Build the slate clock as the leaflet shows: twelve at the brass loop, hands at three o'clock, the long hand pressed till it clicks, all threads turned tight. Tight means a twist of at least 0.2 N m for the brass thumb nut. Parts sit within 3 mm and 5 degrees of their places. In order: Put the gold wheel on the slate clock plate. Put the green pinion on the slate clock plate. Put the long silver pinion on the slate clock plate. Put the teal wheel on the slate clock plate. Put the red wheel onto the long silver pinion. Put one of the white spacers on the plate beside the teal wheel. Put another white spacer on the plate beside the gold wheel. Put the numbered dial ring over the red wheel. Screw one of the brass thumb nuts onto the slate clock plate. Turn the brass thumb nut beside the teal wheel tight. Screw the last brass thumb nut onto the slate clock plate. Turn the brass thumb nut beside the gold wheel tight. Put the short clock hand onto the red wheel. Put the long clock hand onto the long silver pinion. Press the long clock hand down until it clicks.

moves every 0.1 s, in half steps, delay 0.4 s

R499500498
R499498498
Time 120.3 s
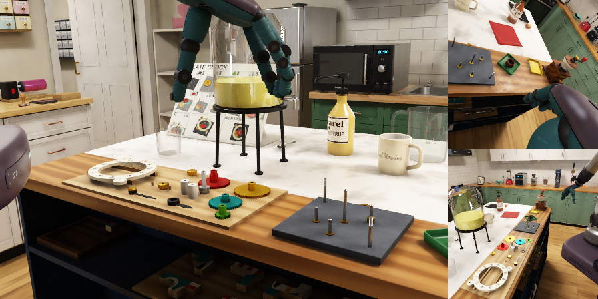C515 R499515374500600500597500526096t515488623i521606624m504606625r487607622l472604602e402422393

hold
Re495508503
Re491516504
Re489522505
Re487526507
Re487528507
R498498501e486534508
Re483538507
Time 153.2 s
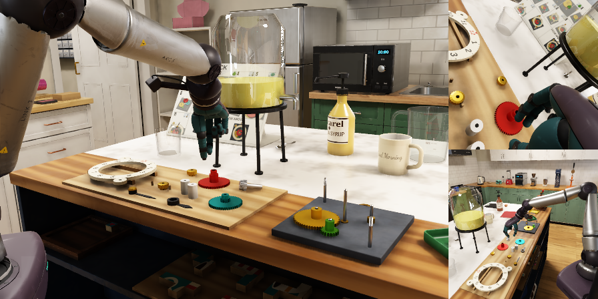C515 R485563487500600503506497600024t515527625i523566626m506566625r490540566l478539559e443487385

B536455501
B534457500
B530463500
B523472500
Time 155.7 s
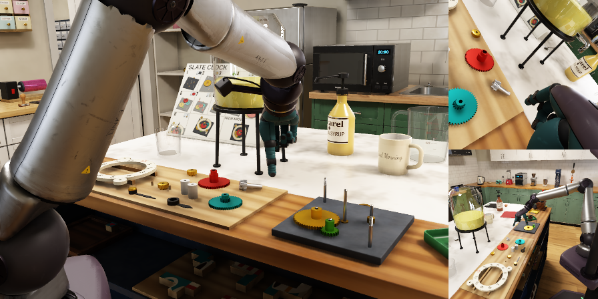C515 R520563462500600503506497600070t515489623i516604624m506544578r490540566l478539559e479487360

R501500504499498506500t500518502i500483502
R501502512498498511500t500516501i500484501
R503506528497494524500t500511500i500489500
R504508544496492535500t500511500i500489500
R506512557495490545500t500513500i500489500
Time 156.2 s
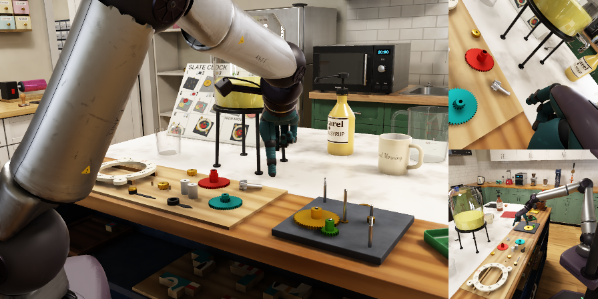C515 R520563462500600503506497600069t515490623i515603624m506544574r490540566l478539559e479487360

R506514567494488553500t500512500i500489500
R507516571494488556500t500509500i500488500
R507518571495486558500t500508500i500494500
R505520573498486558500t500502500i500495500
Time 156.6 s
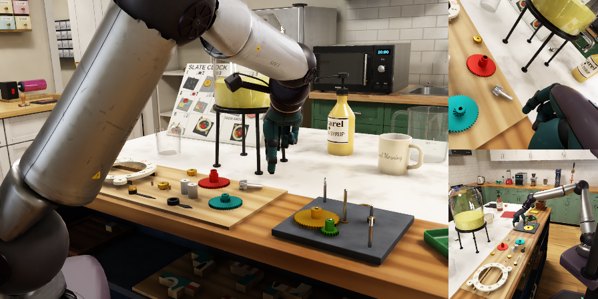C515 R520564466488599502503499600041t515509625i515584626m506544574r490540566l478539559e486492363

R506522570499488557500t500504500
R504530561499490550500t500503499i500494499
R503536549500492542500t500501500i500499500
R500538532500494527500t500501500
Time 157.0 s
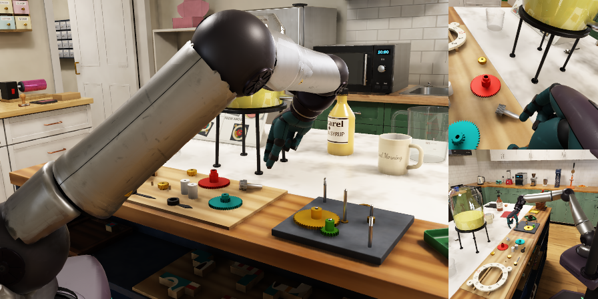C515 R521566478457590496495502600021t515522625i515570626m506544574r490540566l478539559e502508377

R500534514500498514500
R500520503
hold
R498500497
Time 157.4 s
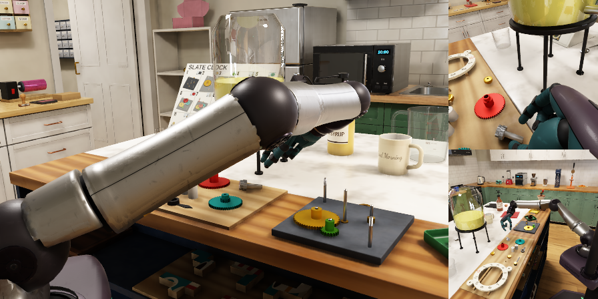C515 R521571489432573491488501599015t515525624i516566625m506544574r490540566l478539559e510528395

hold
hold
hold
R493506497
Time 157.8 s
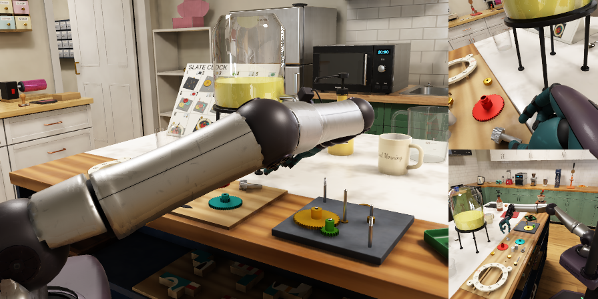C515 R521575491427568490487500599016t515525625i516568626m506544574r490540566l478539559e511534399

R488516497500502500500
R480530497501504502500
R475538496
R472538495501504502500
R472530495
